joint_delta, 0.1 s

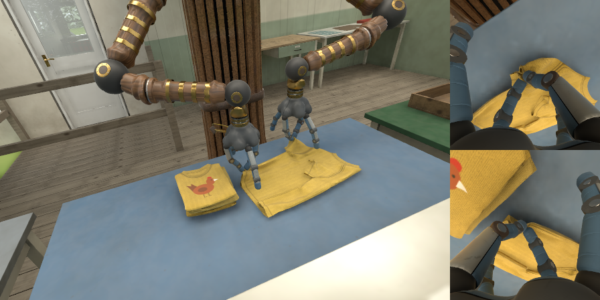R joints 67 50 -123 115 40 -84 -26, 453 -182 66, 0 0 -100, 2 100 0, 0, tips 0 -9 180, 116 0 177, 0 9 179, -116 0 177. L joints 46 60 -132 122 41 -76 22, 365 91 72, 0 0 -100, -30 95 0, 0, tips 0 8 179, 116 0 177, -1 -10 180, -115 0 177. Torso joints 550. Base. Camera 1093 -437 586, -81 24 -54, 35 93 -11

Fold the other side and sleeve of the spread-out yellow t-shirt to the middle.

R494500508497505498497501t500524484i501500500m500469478r500500500 L496521515506524503470500t500478486i500500500m500532478r500500500 B500500500
